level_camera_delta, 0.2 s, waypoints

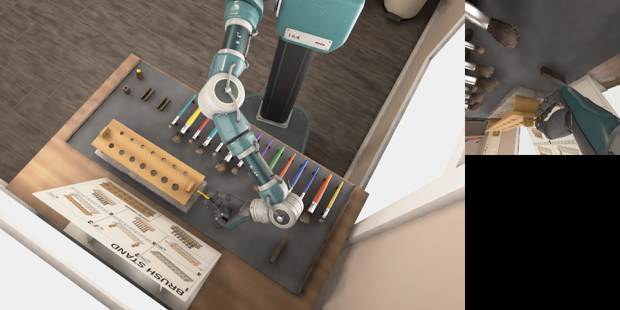R -6 980 272, -89 1 45, -19 90 -40, 4, tips 15 37 124, 24 53 125, 6 59 125, -10 43 56, -22 42 51. Base. Camera 1083, 5 92 38, 100 -6 0

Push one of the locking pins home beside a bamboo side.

R497501502500500498496t499509497i499498499m500491496r500499500l501499501 B500500500
